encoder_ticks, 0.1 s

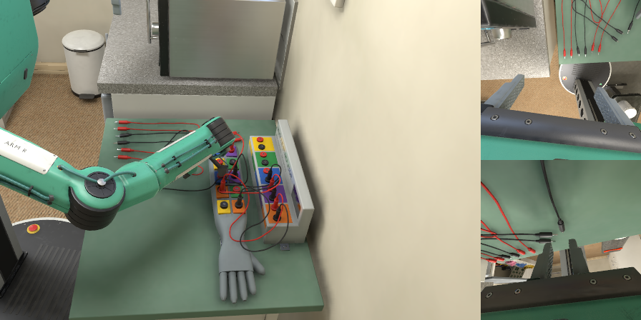R joints 67 6 -85 67 103 -103 61, 501 39 69, -65 -1 -76, 3 -100 -2, 25. L joints 117 77 -80 137 -57 109 -114, 321 329 411, 0 0 -100, 0 -100 0, 110. Torso joints 675. Camera 731 -821 931, -2 74 -67, 99 12 10
2812,2117,1077,2808,3225,875,2739,25,3384,2929,1143,3612,1397,3294,755,110,675

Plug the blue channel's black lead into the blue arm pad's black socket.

2805,2112,1076,2792,3228,871,2735,25,3384,2929,1143,3612,1398,3293,756,110,675
